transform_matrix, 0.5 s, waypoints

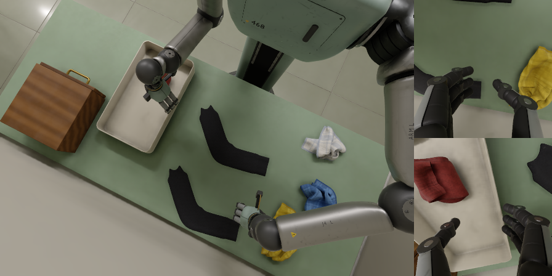R 341 -296 888, 6 1 -100, 21 98 2, 81, tips 0 -53 146, 23 45 147, 0 45 147, -23 44 147. L 583 208 882, 1 -1 -100, -19 98 -1, 36, tips 0 27 145, 23 -26 147, 0 -26 147, -23 -26 147. Base. Camera 508 -5 1783, -12 -6 -99, -46 89 0
right matrix: -0.975 0.213 0.064 0.341 0.214 0.977 0.006 -0.296 -0.061 0.020 -0.998 0.888; gripper: 0.081; thumb: 0.000 -0.053 0.146; index: 0.023 0.045 0.147; middle: 0.000 0.045 0.147; ring: -0.023 0.044 0.147
left matrix: -0.982 -0.187 0.009 0.583 -0.187 0.982 -0.007 0.208 -0.007 -0.009 -1.000 0.882; gripper: 0.036; thumb: 0.000 0.027 0.145; index: 0.023 -0.026 0.147; middle: 0.000 -0.026 0.147; ring: -0.023 -0.026 0.147
base: 0.000 0.000 0.000

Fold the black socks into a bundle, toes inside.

right matrix: -0.935 0.329 0.132 0.395 0.334 0.943 0.014 -0.253 -0.120 0.057 -0.991 0.887; gripper: 0.048; thumb: 0.000 -0.036 0.145; index: 0.023 0.029 0.147; middle: 0.000 0.030 0.147; ring: -0.023 0.028 0.147
left matrix: -0.982 -0.187 0.011 0.607 -0.187 0.982 -0.015 0.204 -0.008 -0.017 -1.000 0.878; gripper: 0.037; thumb: 0.000 0.028 0.146
